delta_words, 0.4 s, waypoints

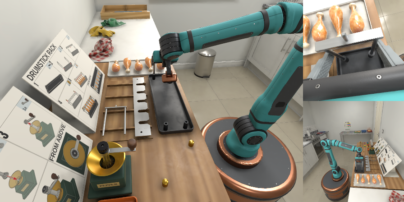R 59 427 799, -9 69 71, 99 0 12, 87. Camera 1394, 1 65 76, 100 -1 0

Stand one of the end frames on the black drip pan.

R right 0 tipaway 0 open 17
